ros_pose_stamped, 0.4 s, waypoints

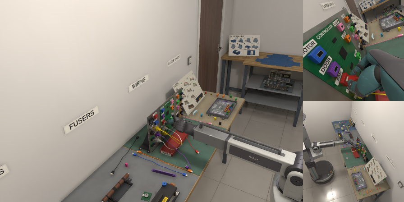R 827 -326 1022, 88 -19 -44, -28 -95 -15, 0, tips 12 38 122, 16 63 122, 7 33 70, -8 29 64, -17 31 57. Base. Camera 373 1015 1964, 34 -81 -47, -93 -35 -6
pose: {position: {x: 0.8271, y: -0.3265, z: 1.0222}, orientation: {x: 0.833, y: -0.162, z: 0.529, w: 0.012}}
gripper: {position: 0.0000}
thumb: {thumb_x: 0.0121, thumb_y: 0.0380, thumb_z: 0.1215}
index: {index_x: 0.0156, index_y: 0.0627, index_z: 0.1223}
middle: {middle_x: 0.0069, middle_y: 0.0326, middle_z: 0.0697}
ring: {ring_x: -0.0076, ring_y: 0.0288, ring_z: 0.0638}
little: {little_x: -0.0171, little_y: 0.0308, little_z: 0.0567}
base: {forward: 0.0000, left: 0.0000, turn_left: 0.000}

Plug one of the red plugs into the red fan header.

pose: {position: {x: 0.8311, y: -0.3278, z: 1.0201}, orientation: {x: 0.824, y: -0.134, z: 0.551, w: 0.016}}
thumb: {thumb_x: 0.0176, thumb_y: 0.0599, thumb_z: 0.1118}
index: {index_x: 0.0191, index_y: 0.0397, index_z: 0.1148}
middle: {middle_x: 0.0069, middle_y: 0.0326, middle_z: 0.0701}
ring: {ring_x: -0.0078, ring_y: 0.0290, ring_z: 0.0634}
little: {little_x: -0.0166, little_y: 0.0311, little_z: 0.0578}
base: {forward: 0.0001, left: 0.0000, turn_left: 0.000}
